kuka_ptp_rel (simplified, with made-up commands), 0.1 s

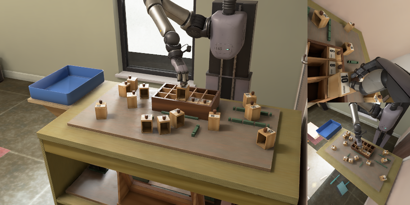R joints 144 45 28 119 -71 -25 10, 468 -100 162, -1 -1 -100, 74 67 -2, 6, tips 12 28 105, 20 45 105, 5 48 105, -9 36 47. Torso joints 766. Base. Camera 1660 297 721, -81 -37 -46, -40 92 -3

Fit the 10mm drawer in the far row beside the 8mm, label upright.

PTP_REL {A1 -0.25, A2 0.55, A3 0.47, A4 -0.11, A5 0.49, A6 -0.43, A7 -1.16}
GRIP(0.0)
SET_thumb({thumb_x 1.4, thumb_y -0.7, thumb_z 0.8})
